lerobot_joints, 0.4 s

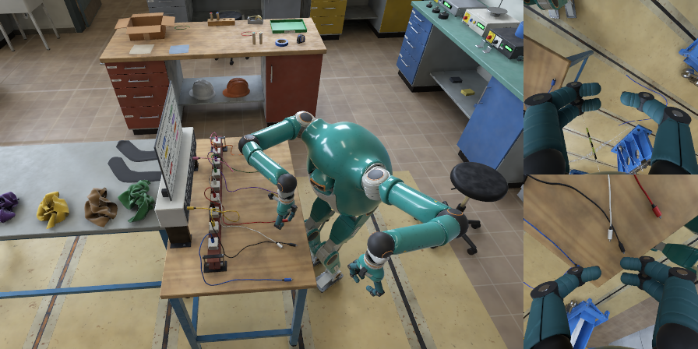R joints 118 26 -69 91 96 -96 -110, 418 91 188, 1 0 -100, -93 -36 -1, 24, tips 0 -21 130, 12 20 130, -12 20 130. L joints 99 113 -63 101 110 -100 -75, 395 488 270, 0 0 -100, 2 100 0, 24, tips 0 21 129, 12 -20 130, -12 -20 130. Torso joints 418. Base. Camera 957 740 1300, -39 -59 -70, -83 56 -1
{"right_j1.pos": 117.5, "right_j2.pos": 25.7, "right_j3.pos": -68.7, "right_j4.pos": 91.1, "right_j5.pos": 96.5, "right_j6.pos": -95.8, "right_j7.pos": -109.5, "right_grip.pos": 19, "right_thumb_x.pos": 0.0, "right_thumb_y.pos": -21.0, "right_thumb_z.pos": 129.6, "right_index_x.pos": 11.5, "right_index_y.pos": 19.8, "right_index_z.pos": 130.5, "right_middle_x.pos": -11.5, "right_middle_y.pos": 20.3, "right_middle_z.pos": 130.3, "left_j1.pos": 98.9, "left_j2.pos": 112.9, "left_j3.pos": -63.4, "left_j4.pos": 101.2, "left_j5.pos": 110.0, "left_j6.pos": -100.1, "left_j7.pos": -75.4, "left_grip.pos": 19, "left_thumb_x.pos": 0.0, "left_thumb_y.pos": 21.1, "left_thumb_z.pos": 129.3, "left_index_x.pos": 11.5, "left_index_y.pos": -20.2, "left_index_z.pos": 130.1, "left_middle_x.pos": -11.5, "left_middle_y.pos": -20.0, "left_middle_z.pos": 130.1, "t1.pos": 417.8, "forward.pos": 0.0, "left.pos": 0.0, "turn_left.pos": 0.0}

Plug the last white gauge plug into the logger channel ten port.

{"right_j1.pos": 114.3, "right_j2.pos": 25.4, "right_j3.pos": -70.7, "right_j4.pos": 92.0, "right_j5.pos": 93.3, "right_j6.pos": -93.4, "right_j7.pos": -106.1, "right_grip.pos": 19, "right_thumb_x.pos": 0.0, "right_thumb_y.pos": -20.8, "right_thumb_z.pos": 129.5, "right_index_x.pos": 11.5, "right_index_y.pos": 19.6, "right_index_z.pos": 130.4, "right_middle_x.pos": -11.5, "right_middle_y.pos": 20.1, "right_middle_z.pos": 130.4, "left_j1.pos": 98.9, "left_j2.pos": 112.9, "left_j3.pos": -63.4, "left_j4.pos": 101.2, "left_j5.pos": 110.0, "left_j6.pos": -100.1, "left_j7.pos": -75.4, "left_grip.pos": 19, "left_thumb_x.pos": 0.0, "left_thumb_y.pos": 21.4, "left_thumb_z.pos": 129.4, "left_index_x.pos": 11.5, "left_index_y.pos": -20.3, "left_index_z.pos": 130.1, "left_middle_x.pos": -11.5, "left_middle_y.pos": -20.1, "left_middle_z.pos": 130.0, "t1.pos": 417.8, "forward.pos": 0.1, "left.pos": 0.0, "turn_left.pos": 0.0}
